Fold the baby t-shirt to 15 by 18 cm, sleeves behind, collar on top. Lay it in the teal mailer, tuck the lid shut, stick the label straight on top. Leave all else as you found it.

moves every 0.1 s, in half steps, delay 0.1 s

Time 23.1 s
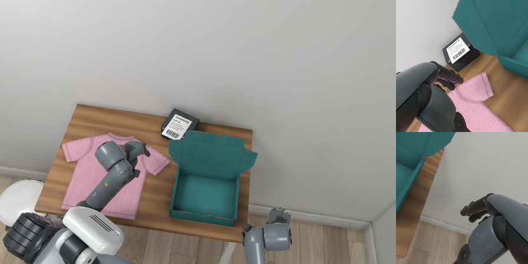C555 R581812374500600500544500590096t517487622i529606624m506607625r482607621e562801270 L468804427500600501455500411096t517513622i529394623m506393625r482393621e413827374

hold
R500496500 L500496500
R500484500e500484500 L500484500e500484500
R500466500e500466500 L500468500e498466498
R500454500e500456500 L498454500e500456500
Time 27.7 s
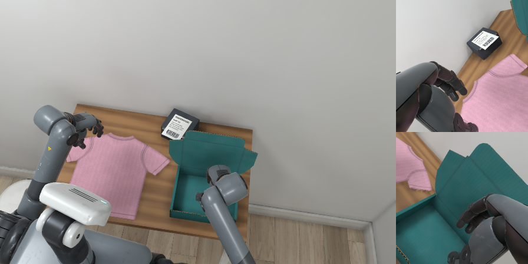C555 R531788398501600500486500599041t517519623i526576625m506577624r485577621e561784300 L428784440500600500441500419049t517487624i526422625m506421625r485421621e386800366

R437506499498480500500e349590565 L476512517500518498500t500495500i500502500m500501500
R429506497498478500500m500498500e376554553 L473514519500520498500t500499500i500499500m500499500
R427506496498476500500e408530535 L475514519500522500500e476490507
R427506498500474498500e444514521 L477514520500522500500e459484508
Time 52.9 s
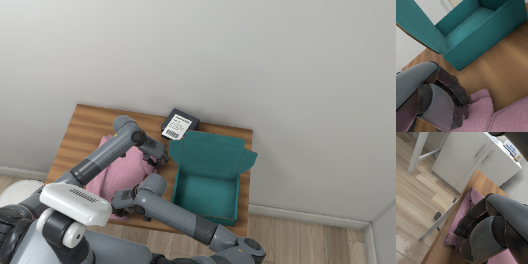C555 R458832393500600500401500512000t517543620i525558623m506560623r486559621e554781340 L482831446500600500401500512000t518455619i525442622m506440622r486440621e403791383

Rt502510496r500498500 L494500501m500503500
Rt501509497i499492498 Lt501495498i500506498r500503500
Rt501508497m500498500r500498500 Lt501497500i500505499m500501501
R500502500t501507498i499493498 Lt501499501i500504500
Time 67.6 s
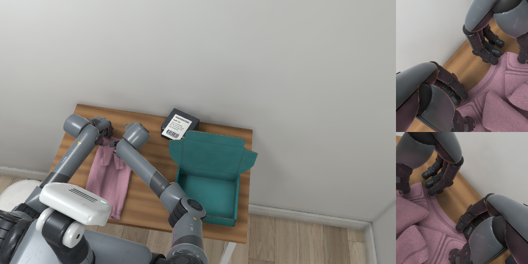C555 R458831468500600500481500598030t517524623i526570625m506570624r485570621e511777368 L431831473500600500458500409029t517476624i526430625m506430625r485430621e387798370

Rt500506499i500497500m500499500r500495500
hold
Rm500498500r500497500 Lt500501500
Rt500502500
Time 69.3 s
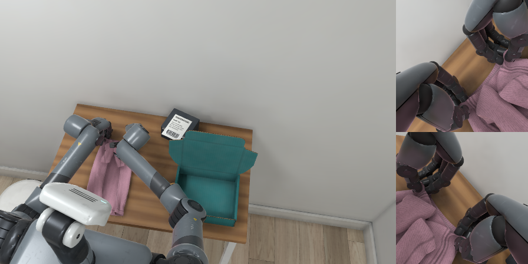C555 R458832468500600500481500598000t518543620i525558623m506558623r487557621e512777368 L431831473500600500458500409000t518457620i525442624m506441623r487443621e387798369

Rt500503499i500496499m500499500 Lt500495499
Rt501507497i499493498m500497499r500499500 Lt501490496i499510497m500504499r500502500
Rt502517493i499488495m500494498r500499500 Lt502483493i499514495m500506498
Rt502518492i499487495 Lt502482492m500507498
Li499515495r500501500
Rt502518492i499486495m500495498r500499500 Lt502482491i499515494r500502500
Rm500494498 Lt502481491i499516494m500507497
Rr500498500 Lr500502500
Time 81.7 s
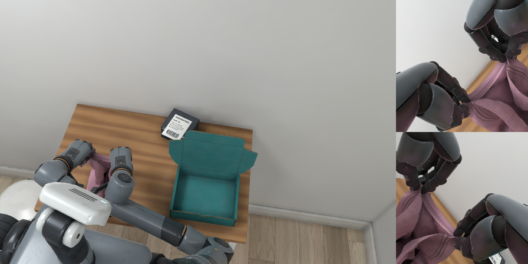C555 R454803426505590543480459589000t517543621i524557624m506556624r487551621e534793342 L425802430505590543459541418000t517456621i524443625m506444624r487449621e375803317

R496522460515500499500 L496524462515500499500
R498524463513500497500 L496524462515500497500
R497524465513500497500 L496524464515500497500
R497524469513500499500 L497522467515500499500
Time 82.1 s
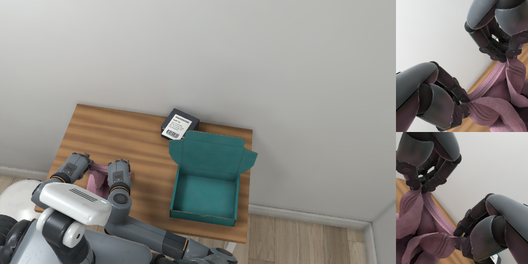C555 R453808417507585552479450584000t517543621i524557624m506556624r487551621e537796336 L424807422507585553460551424000t517456621i524443625m506444624r487449621e377797299

R496524471513500499500 L496522471513500499500
R498522473513500499500 L498522473511500498500e506472454
R497520475511500498500 L497522475511500498500e502474462
R497520477511500498500 L497520477511500498500e512476464
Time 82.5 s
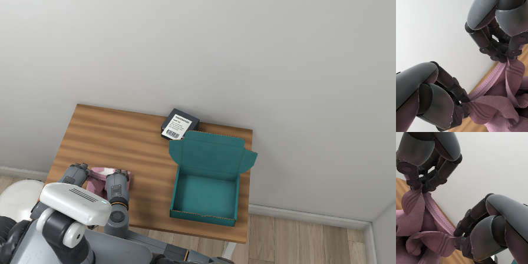C555 R453812412508580559479443579000t517543621i524557624m506556624r487551621e538797331 L424811417507580559460557428000t517456621i524443625m506444624r487449621e379792290

R498520479510500500500 L498520479511500498500
R500518482508500500500 L498520481510500500500
R499518484509500498500 L498518483508500500500
R499518485509500498500 L499516485506500499500
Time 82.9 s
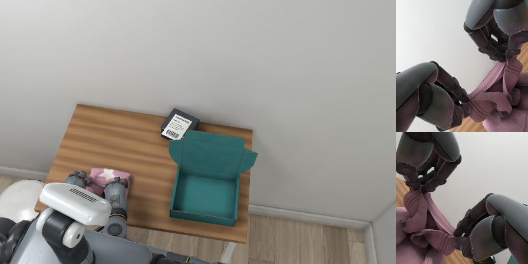C555 R452817407508575566478437574000t517543621i524557624m506556624r487551621e538798327 L423816412508575566461563433000t517456621i524443625m506444624r487449621e386787280

R499516487506500499500 L499516487506500499500
R500514490504500501500 L498514489506500499500t503480491
R499508494502500500500
hold
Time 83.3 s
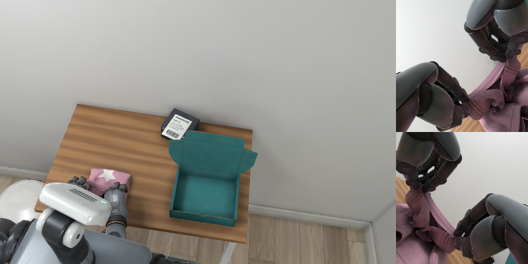C555 R452819405508572569478434572000t517543621i524557624m506556624r487551621e539798326 L423818410508572569461566436000t517456621i524443625m506444624r487449621e391785277

R500500500 Lr500501500
hold
hold
hold
hold
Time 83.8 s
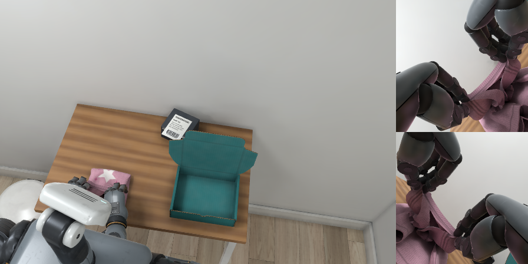C555 R452819405508572569478434572000t517543621i524557624m506556624r487551621e539798326 L423818410508572569461566436000t517456621i524443625m506444624r487450621e391785278

hold
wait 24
Le511496494
hold
Le515496495
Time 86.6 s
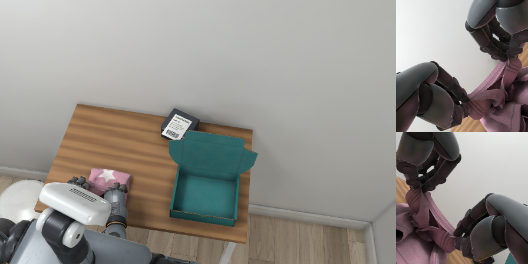C555 R452819405508572569478434572000t517543621i524557624m506556624r487551621e539798326 L423818410508572569461566436000t517456621i524443625m506444624r487450621e392784277

Le520496494
L500500500e522496494
Le524496495
R500500500502500500500 L500500500500500500500e523496497
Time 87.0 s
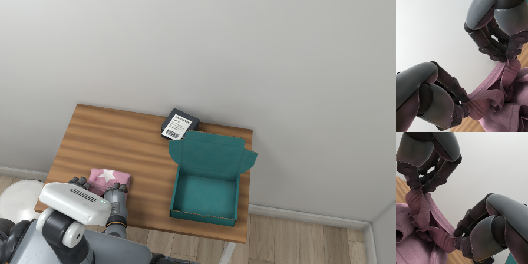C555 R452819405508572569478434572000t517543621i524557624m506556624r487551621e539798326 L423819410508572569461566436000t517456621i524443625m506444624r487450621e397783276

R500502498504500499500 L498502498504500499500e505498497
R501506496506500499500 L499506496506500499500e482498498
R501508496511500498500 L499508496508500500500
R499510496513500499500 L499510496511500498500
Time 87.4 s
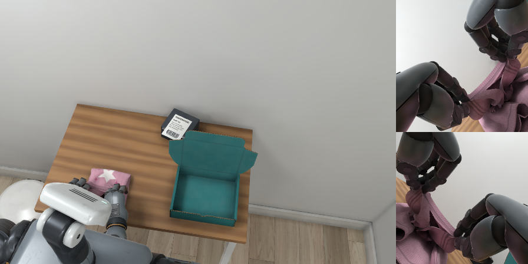C555 R452820405509570571477432569000t517543621i524557624m506556625r487551621e539798326 L423819410509569571461568438000t517456621i524443625m506444624r487450621e396783275

R501512496513500499500 L497512495513500499500
R501512494513500499500 L497512495513500499500
R501512494513500499500 L497512495513500499500
R499512494511500498500 L499512496513500499500
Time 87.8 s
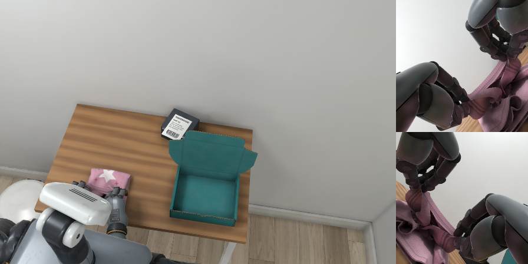C555 R452822404510562578476425562000t517543621i524557624m506556625r487551621e539798326 L422821409510562578462574445000t517456621i524443625m506444624r487450621e388783276

R499510496511500498500 L499510496511500498500
R501508496508500500500 L499508496508500500500
R500504498504500499500 L498504498506500499500
hold
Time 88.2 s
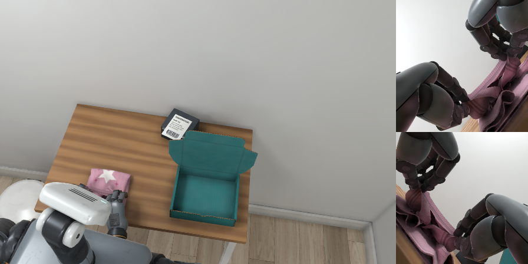C555 R452824403510556582476421557000t517543621i524557624m506556625r487551621e538799326 L422823408510556582463579451000t517456621i524443625m506444624r487450621e381783279

hold
L500500500
hold
R500500498t503517492i499487495m500494497r500502500 L500500498498500502500t503484492i499514494m500506497r500498500
R501498494498500502500t501503498i500497498m500502499r499508501 L499500494t501498498i500504497m500498499r499493500
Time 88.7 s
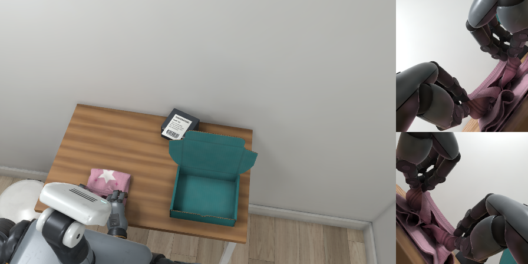C555 R452824403510556582475421557000t517543621i524557624m506556625r487551621e538799326 L422823408510556582463579451000t517456621i524443625m506444624r487450621e381783279

R502498490496500501500t500487502i501508500m500509500r499513501e506498501 L498498491496500501500t500513502i501493500m500491500r499488500
R502498490494500501500t500483502i501511500m500511500r499510500 L496498489494500501500t500518503i501490500m500489501r499485500
R500496490492500500500t500481502i501512501m500510500r499508499 L496496489492500500500t500520503i501488501m500490501
R501494488491500502500t500490501i501506501m500505500r499506500 L496494489490500500500t500510501i501494500m500496500
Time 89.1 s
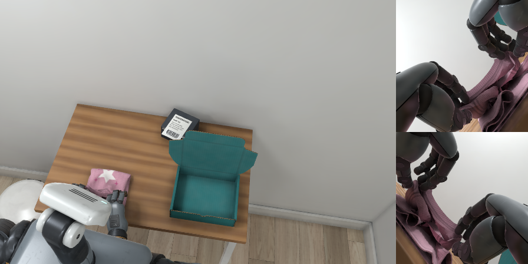C555 R452824401510559580476423560017t517531623i525565624m506565624r486563621e539798326 L422823406510559580462577448017t517469623i525436624m506435625r486436621e382782277

R501494486489500502500t500497500i500501500m500501500 L496494489490500500500t500503500m500499500
R501494486487500501500r500502500 L496494489489500502500t500499500i500501500r500499500
R501492488487500501500i500499500 L496492489487500501500
R500492490487500501500 L496490489485500501500
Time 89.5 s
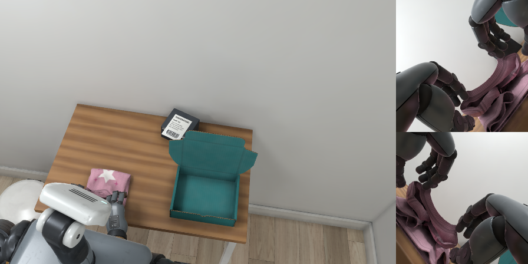C555 R452823398509567574477429567026t517525623i525568624m506568624r486568621e540798322 L420822403509567574462571441026t517474624i525432625m506432625r486432621e386778272

R500492490487500501500 L498490489485500501500
R502490490485500501500 L498490491487500501500
R502490492487500501500 L497490493487500501500
R499490494489500502500 L497490493487500501500e518492494
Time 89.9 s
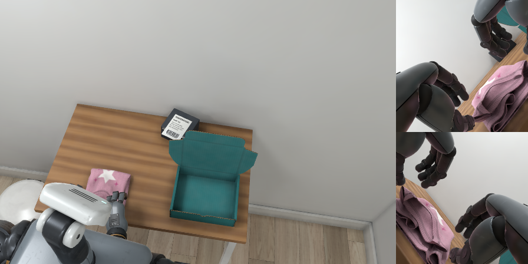C555 R453821395508574567477436573026t517525623i525567625m506568624r486568621e541799321 L420820401508573568461565435025t517474624i525433625m506432625r486432621e391775270

R501492496492500500500 Le507496497
L498498498498500502500
hold
hold
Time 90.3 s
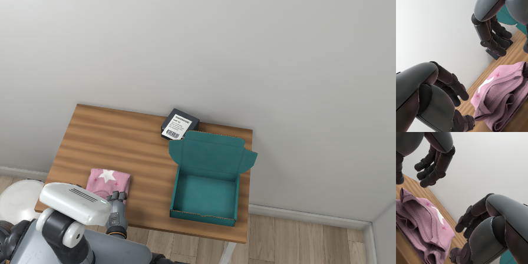C555 R453820395508577564478439576026t517525623i525567625m506568624r486568621e541799320 L420819400508577564460561431025t517474624i525433625m506432625r486432621e394774269

hold
R499492504496502501500t500497500i500504500m500504500r500504500 L499494506496502499500e480510508
R500486510491502502500t500491500i501509500m500509500r499509500 L495488511490504500500e459518518
R499482514489502502500t500490500i501510500m500510500r499510500 L493484515485508501500e433520526
R501480516489502502500 L490482516485508503500e406516539
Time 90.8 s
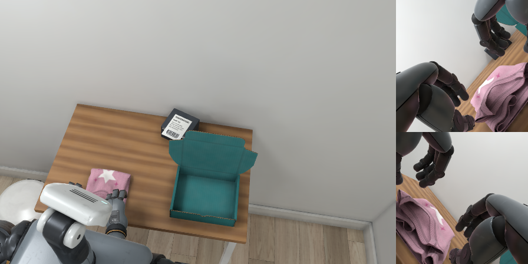C555 R453819396508579561479441578032t517523623i526571625m506571624r485571621e540799320 L419818401509579561459558430025t517474624i525433625m506432625r486432621e389776270

R501478516487502501500 L490480518485508503500e368508559
R498476518487502503500 L489480520485508503500e331486588
R498478520487502503500 L488480520485508501500e322454613
R498482520487502501500 L488482520485510501500e337422628
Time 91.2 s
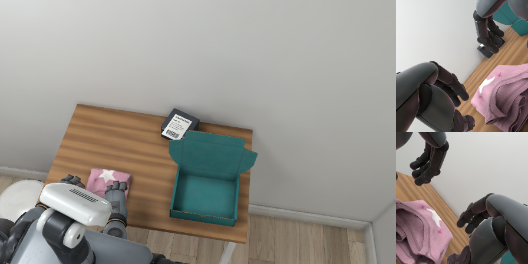C555 R452813400507585552481450584046t517515623i526578625m506578624r485578621e537799324 L417813405510586549452548426025t517474624i525433625m506432625r486432621e351774291

R497484522487502501500 L488482520485512503500e362394638
R499486524485504503500 L488482520485514505500e395376633
R498488526483502502500 L485480521485516505500e435376613
R498490528483502502500 L483482523483518504500e463386586
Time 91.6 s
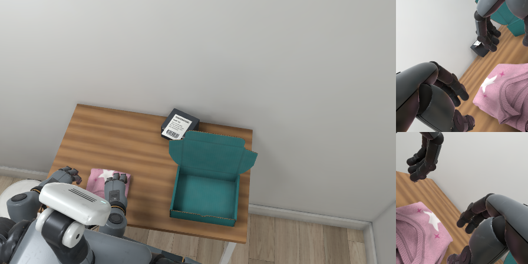C555 R452811404506590544483458589046t517515623i526578625m506578624r485578621e534800327 L414810409512591540445539426025t517474624i525433625m506432625r486432621e330755314

R495492532483504502500 L481482522484520507500e482394574
R495494534483506502500 L479482522484522507500
R493494531485504503500 L481482520486520507500e505414550
R493496525489504504500 L488486518490516506500e506454528
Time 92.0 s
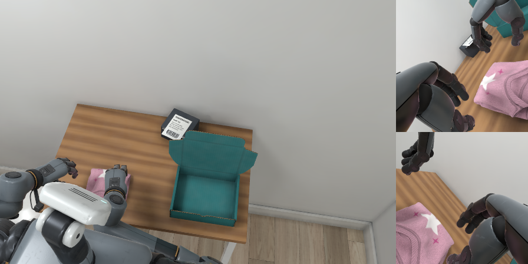C555 R451809411505595530487471595046t517515623i526578625m506578624r485578621e527800335 L409805414512596524431526433025t517474624i525433625m506432625r486432621e326726334

R496496520491504502500 L488488516493512505500e504480511
R496496518491504502500 L487488512493512505500e502494502
R493496521491504502500e484490525 L486492509492516507500e501494506
R490496527489504502500e490482537 L483492511490518508500e503488513
